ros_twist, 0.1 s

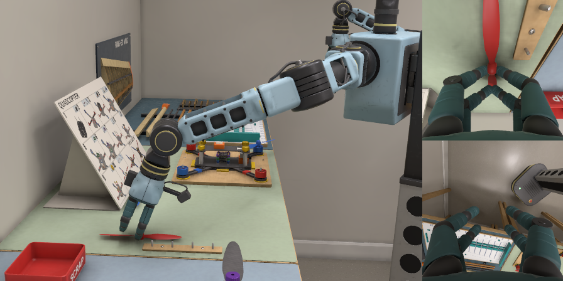R 326 -422 255, 0 0 -100, -70 71 0, 42, tips 19 -29 131, 19 29 131, -19 29 131, -19 -29 131. L 349 728 23, 30 17 -94, -49 87 0, 9, tips 18 11 130, 19 -14 131, -19 -6 128, -19 4 128. Base. Camera -367 1554 509, 51 -82 -26, -84 -54 2

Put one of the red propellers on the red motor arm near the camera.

right_twist: {linear: {x: 0.000, y: 0.000, z: 0.000}, angular: {x: 0.00, y: 0.00, z: 0.00}}
right_gripper: {position: 0.042}
right_thumb: {thumb_x: 0.000, thumb_y: 0.000, thumb_z: 0.000}
right_index: {index_x: 0.000, index_y: 0.000, index_z: 0.000}
right_middle: {middle_x: 0.000, middle_y: 0.000, middle_z: 0.000}
right_ring: {ring_x: 0.000, ring_y: 0.000, ring_z: 0.000}
left_twist: {linear: {x: -0.009, y: -0.050, z: 0.060}, angular: {x: 0.00, y: 0.00, z: -0.52}}
left_gripper: {position: 0.000}
left_thumb: {thumb_x: 0.000, thumb_y: 0.000, thumb_z: 0.000}
left_index: {index_x: 0.000, index_y: 0.000, index_z: 0.000}
left_middle: {middle_x: 0.000, middle_y: 0.000, middle_z: 0.000}
left_ring: {ring_x: 0.000, ring_y: 0.000, ring_z: 0.000}
cmd_vel: {linear: {x: 0.000, y: 0.000}, angular: {z: 0.00}}
